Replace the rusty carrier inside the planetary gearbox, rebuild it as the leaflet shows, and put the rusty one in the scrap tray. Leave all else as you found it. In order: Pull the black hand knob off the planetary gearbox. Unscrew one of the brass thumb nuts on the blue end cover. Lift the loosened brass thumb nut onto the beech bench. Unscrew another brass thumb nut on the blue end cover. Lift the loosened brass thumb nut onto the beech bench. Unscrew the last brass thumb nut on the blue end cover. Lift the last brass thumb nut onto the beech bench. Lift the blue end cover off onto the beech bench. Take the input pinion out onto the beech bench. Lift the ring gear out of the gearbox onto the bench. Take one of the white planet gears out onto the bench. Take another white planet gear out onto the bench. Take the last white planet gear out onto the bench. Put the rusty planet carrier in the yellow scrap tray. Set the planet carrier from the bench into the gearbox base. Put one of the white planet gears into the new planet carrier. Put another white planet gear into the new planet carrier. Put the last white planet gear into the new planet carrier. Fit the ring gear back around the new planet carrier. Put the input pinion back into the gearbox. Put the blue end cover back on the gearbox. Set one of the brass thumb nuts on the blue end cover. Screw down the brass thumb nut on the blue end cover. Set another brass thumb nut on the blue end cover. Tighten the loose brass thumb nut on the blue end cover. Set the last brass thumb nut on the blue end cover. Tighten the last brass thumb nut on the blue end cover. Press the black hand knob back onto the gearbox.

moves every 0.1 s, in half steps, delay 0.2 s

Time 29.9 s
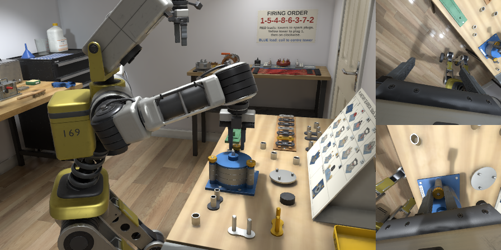C521 R537616499500600500600500491027e525544430 L491539586500600499524499403110e428518594

R502500496500384500500
R502500496500386500500
R504500496500386500500e504512498
R504500496500386498500
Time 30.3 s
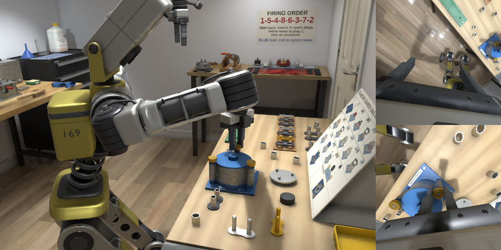C521 R537616499500600500571500571026e527549428 L491539586500600499524499403110e428518594

R504500498500386498500
R504500498500386498500
R504500498500386500500
R504500498500386500500e502508498
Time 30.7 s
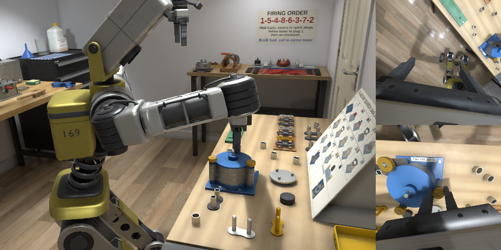C521 R537616499500600500491500600026e527552428 L491539586500600499524499403110e428518594

R504500498500386500500
R504500500500394500500
R502500500500434500500
R502500500500476500500
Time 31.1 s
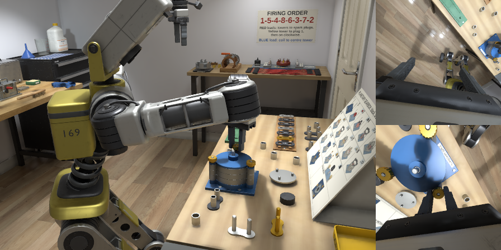C521 R537616499500600500418500558026e528554427 L491539586500600499524499403110e428518594

hold
hold
R502500500500502500510
hold
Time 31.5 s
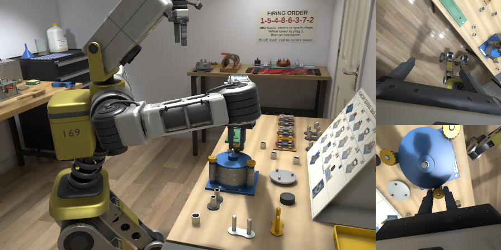C521 R537616498500600500408500540026e528556427 L491539586500600499524499403110e428518594

hold
hold
R500500502502508500500
R500500500500548500500
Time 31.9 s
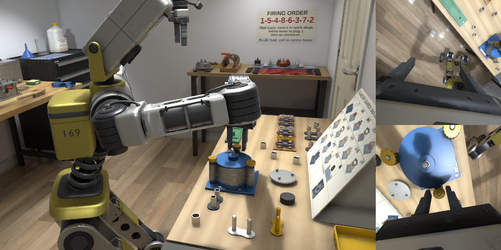C521 R538616498500600500409500541036e528556427 L491539586500600499524499403110e428518594

R500500500500592500500e496484502
R500500500500612500500
R500500500500614500500
R500500500500614500500
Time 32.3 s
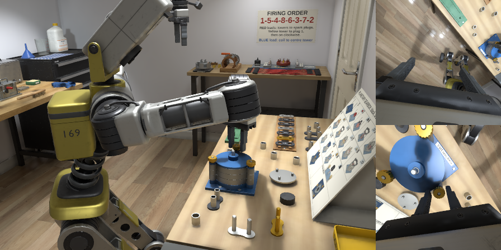C521 R538616499500600500437500578036e528554427 L491539586500600499524499403110e428518594

R500500500500614500500
R500500500500614500500e496482504
R500500500500616500500
R498500500500616500500
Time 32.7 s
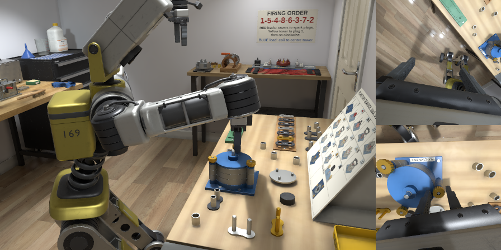C521 R538616498500600500519500598036e527552428 L491539586500600499524499403110e428518594

R500500500500614500500
R500500500500614500500e494480504
R500500500500614500500
R500498500500614500500
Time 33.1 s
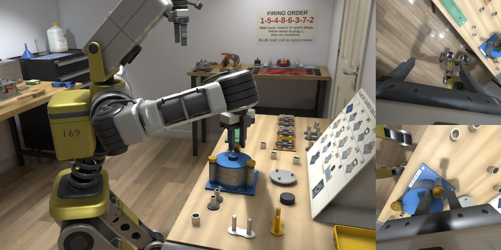C521 R538616498500600500588500548036e527548428 L491539586500600499524499403110e428518594

R500500500500614500500
R500500500500616500500e490476507
R500500500500616500500
R500500500500614500500
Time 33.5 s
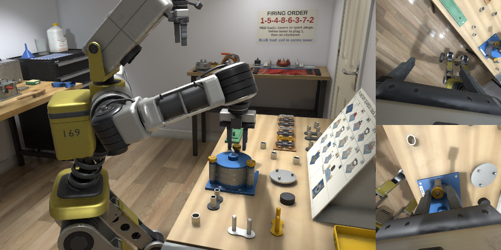C521 R538616498500600500597500474036e525544429 L491539586500600499524499403110e428518594

R500500500500614500500
R500500500500614500500
R500498502500614500500e487472513
R500500500500614500500
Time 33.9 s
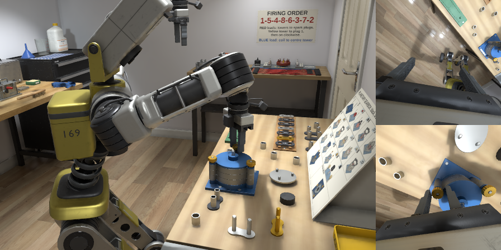C521 R538616498500600500531500405036e523540431 L491539586500600499524499403110e428518594

R500500500500614500500
R500500500500614500500
R500500500500606500500
R500500500500566500500
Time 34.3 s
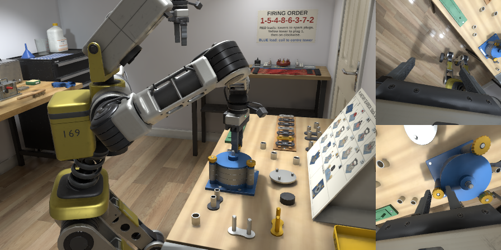C521 R538616498500600500447500415036e521534434 L491539586500600499524499403110e428518594

R500500500500524500500
hold
hold
R500500500500498500464
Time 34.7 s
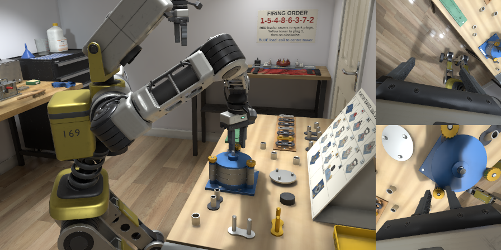C521 R538616499500600500418500443036e519531436 L491539586500600499524499403110e428518594

hold
hold
R500500500500500500500
R500500500500492500500
R500500500500452500500
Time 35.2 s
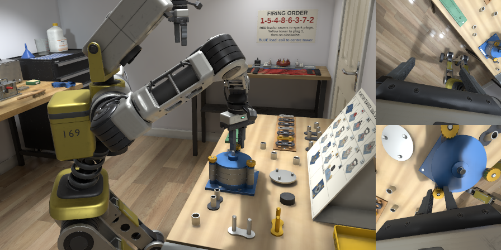C521 R538616498500600500418500443026e519531436 L491539586500600499524499403110e428518594

R500500500500408500500e511518489
R500500500500390500500
R500500500500386500500
R500500500500386500500
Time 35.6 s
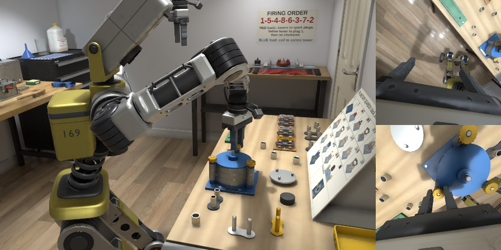C521 R538616499500600500444500417026e520533434 L492539586500600499524499403110e428518594

R498500498500386500500
R498500498500384500500e509520491
R498500498500384500500
R500500498500386500500
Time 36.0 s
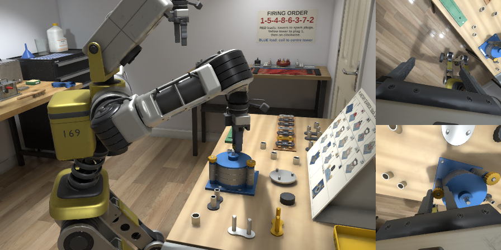C521 R538616499500600500527500404026e523539432 L492539586500600499524499403110e428518594

R500500496500386500500
R500500496500386500500
R500500496500386500500e506514494
R502500496500386500500
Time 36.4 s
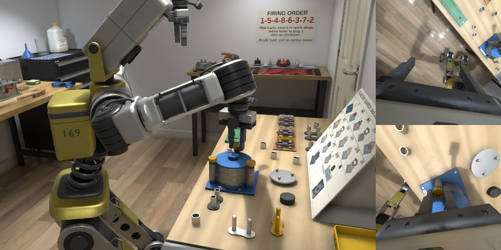C521 R538616499500600500591500459026e525544430 L491539586500600499524499403110e428518594

R502500496500384500500
R502500496500386498500
R502500496500386498500
R504500496500386500500e502510496
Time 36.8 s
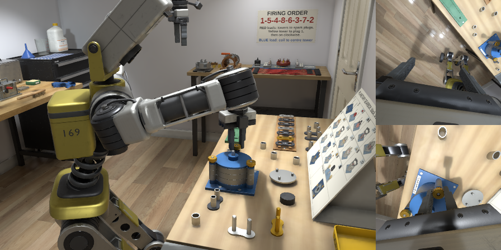C521 R537616499500600500590500544026e526548429 L491539586500600499524499403110e428518594

R504500496500386500500
R504500498500386498500
R504500498500386498500
R504500498500386500500
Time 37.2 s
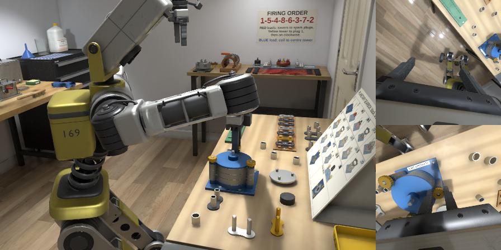C521 R537616499499600500524500597026e527551428 L491539586500600499524499403110e428518594

R504500498500384500500e502508496
R504500500502384500500
R504500500502394500500
R504500500502434500500
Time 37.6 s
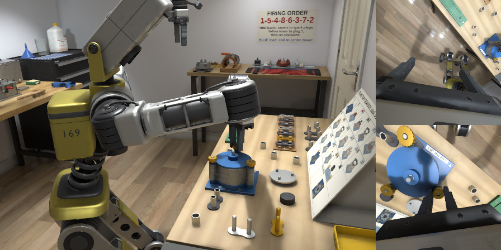C521 R537616499500600500441500580026e528554428 L491539586500600499524499403110e428518594

hold
hold
hold
R502500500500500500510
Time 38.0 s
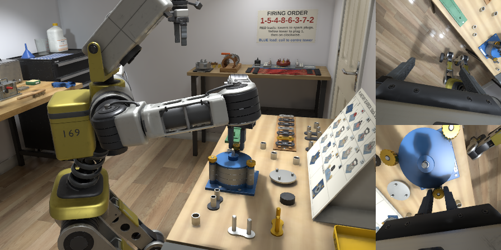C521 R537616498500600500409500541026e528556427 L491539586500600499524499403110e428518594

hold
hold
hold
R500500502500528500500
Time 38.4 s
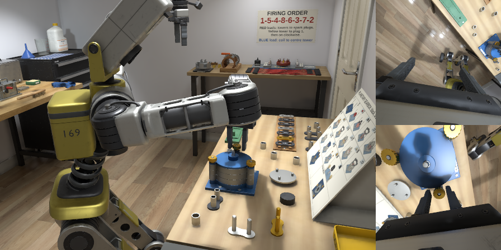C521 R538616498500600499408500540036e528556427 L492539586500600499524499403110e428518594

R500500502500574500500e498490500
R500500500500604500500
R500500500500612500500
R500500500500614500500e496482500
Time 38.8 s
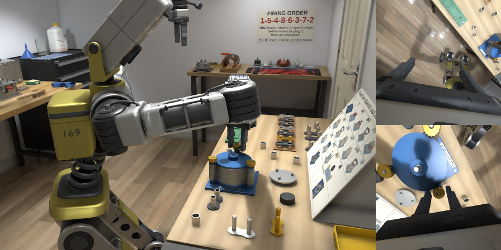C521 R538616499500600500422500563036e528555427 L491539586500600499524499403110e428518594

R500500500500616500500
R500500500500616500500
R500500500500614500500
R500500500500614500500
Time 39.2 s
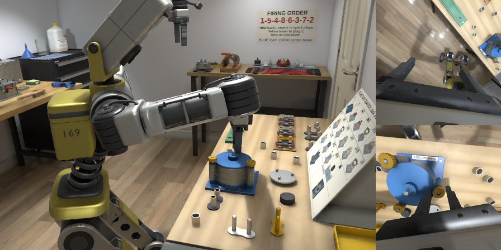C521 R538616499500600500509500600036e527552428 L491539586500600499524499403110e428518594

R500500500500614500500e494480504
R500500500500614500500
R500498500500614500500
R500500500500614500500
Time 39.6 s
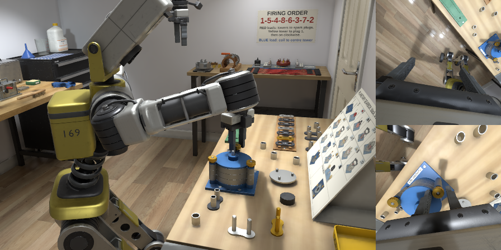C521 R538616499500600500582500557036e527549428 L491539586500600499524499403110e428518594

R498500500500616500500e492478507
R498500500500616500500
R500500500500614500500
R502500500500614500500
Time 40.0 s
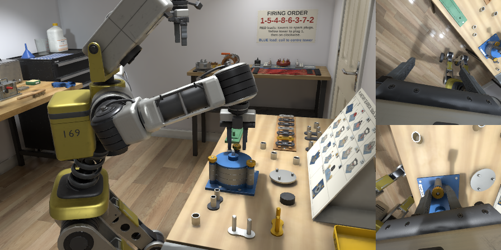C521 R538616499500600500596500473036e525545429 L491539586500600499524499403110e428518594

R500500500500614500500e491476511
R500500500500614500500
R500500500500614500500
R500500500500616500500
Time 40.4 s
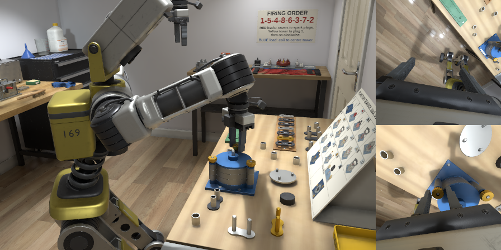C521 R538616499500600500542500409036e524540431 L491539586500600499524499403110e428518594

R500500500500616500500e485472515
R500500500500614500500
R500498500500614500500
R500498500500588502500
